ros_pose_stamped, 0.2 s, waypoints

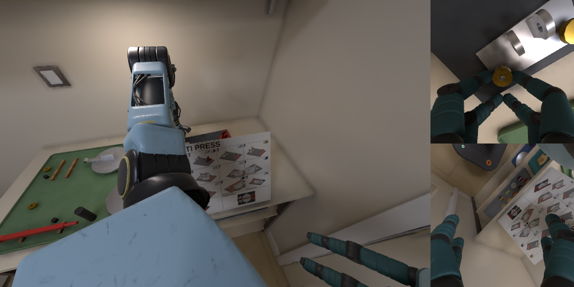R 263 -25 1157, 1 39 -92, -48 81 34, 112, tips 19 -66 131, 19 66 131, -19 66 131, -19 -66 131. L 199 675 854, 0 0 -100, -75 -67 0, 25, tips 19 20 131, 19 -20 131, -19 -6 131, -19 9 131. Base. Head 60 46. Camera 92 72 1437, 35 60 -72, 87 -50 0
right_pose: {position: {x: 0.2634, y: -0.0252, z: 1.1569}, orientation: {x: -0.241, y: 0.950, z: 0.192, w: 0.052}}
right_gripper: {position: 0.1117}
right_thumb: {thumb_x: 0.0186, thumb_y: -0.0660, thumb_z: 0.1311}
right_index: {index_x: 0.0186, index_y: 0.0658, index_z: 0.1312}
right_middle: {middle_x: -0.0186, middle_y: 0.0658, middle_z: 0.1312}
right_ring: {ring_x: -0.0186, ring_y: -0.0659, ring_z: 0.1311}
left_pose: {position: {x: 0.1991, y: 0.6745, z: 0.8538}, orientation: {x: -0.913, y: 0.409, z: 0.000, w: 0.000}}
left_gripper: {position: 0.0245}
left_thumb: {thumb_x: 0.0186, thumb_y: 0.0204, thumb_z: 0.1311}
left_index: {index_x: 0.0186, index_y: -0.0203, index_z: 0.1314}
left_middle: {middle_x: -0.0186, middle_y: -0.0060, middle_z: 0.1312}
left_ring: {ring_x: -0.0186, ring_y: 0.0086, ring_z: 0.1310}
base: {forward: 0.0000, left: 0.0000, turn_left: 0.000}
head: {pan: 1.047, tilt: 0.798}

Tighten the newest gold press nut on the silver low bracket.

right_thumb: {thumb_x: 0.0186, thumb_y: -0.0658, thumb_z: 0.1312}
right_index: {index_x: 0.0186, index_y: 0.0657, index_z: 0.1312}
right_middle: {middle_x: -0.0186, middle_y: 0.0657, middle_z: 0.1312}
right_ring: {ring_x: -0.0186, ring_y: -0.0657, ring_z: 0.1312}
left_gripper: {position: 0.0056}
left_thumb: {thumb_x: 0.0186, thumb_y: 0.0072, thumb_z: 0.1264}
left_index: {index_x: 0.0186, index_y: 0.0012, index_z: 0.1238}
left_middle: {middle_x: -0.0186, middle_y: 0.0143, middle_z: 0.1207}
left_ring: {ring_x: -0.0186, ring_y: -0.0116, ring_z: 0.1214}
base: {forward: 0.0000, left: -0.0001, turn_left: 0.000}
